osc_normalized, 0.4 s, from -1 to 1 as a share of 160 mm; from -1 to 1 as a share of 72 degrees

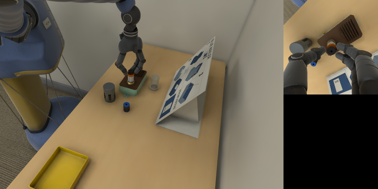R 582 -362 126, 0 0 -100, 92 40 0, 30, tips 0 -27 176, 15 25 178, -15 26 178. Base. Camera 524 -1115 686, 12 71 -69, 99 -12 5

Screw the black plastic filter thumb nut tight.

[0.011, -0.010, 0.005, 0.000, -0.004, 0.563, 0.60, 0.000, 0.000, 0.000, 0.000, 0.000, 0.000, 0.000, 0.000, 0.000, 0.000, 0.000, 0.000]
